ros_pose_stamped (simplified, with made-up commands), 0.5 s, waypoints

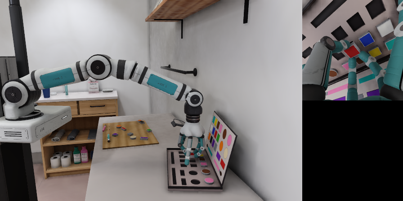R 780 79 44, -1 0 -100, 100 7 -1, 27, tips 0 -22 147, 103 -33 137, 13 17 147, -13 17 147, -105 -34 136. Base. Camera 717 -851 474, -12 97 -20, 99 12 -2
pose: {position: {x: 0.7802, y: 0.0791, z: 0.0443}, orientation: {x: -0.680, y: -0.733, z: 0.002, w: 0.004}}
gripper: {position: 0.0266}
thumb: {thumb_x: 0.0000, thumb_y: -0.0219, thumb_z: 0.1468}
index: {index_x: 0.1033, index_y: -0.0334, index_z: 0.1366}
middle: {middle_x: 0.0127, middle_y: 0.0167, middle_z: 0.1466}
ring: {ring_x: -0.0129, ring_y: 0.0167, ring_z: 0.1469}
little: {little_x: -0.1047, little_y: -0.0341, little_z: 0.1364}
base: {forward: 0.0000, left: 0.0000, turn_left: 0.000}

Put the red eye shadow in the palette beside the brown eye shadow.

pose: {position: {x: 0.7871, y: 0.0719, z: 0.0383}, orientation: {x: -0.682, y: -0.732, z: 0.000, w: 0.001}}
gripper: {position: 0.0121}
thumb: {thumb_x: 0.0000, thumb_y: -0.0191, thumb_z: 0.1452}
index: {index_x: 0.1039, index_y: -0.0335, index_z: 0.1363}
middle: {middle_x: 0.0119, middle_y: 0.0139, middle_z: 0.1454}
ring: {ring_x: -0.0120, ring_y: 0.0141, ring_z: 0.1459}
little: {little_x: -0.1067, little_y: -0.0352, little_z: 0.1347}
base: {forward: -0.0001, left: -0.0001, turn_left: 0.001}
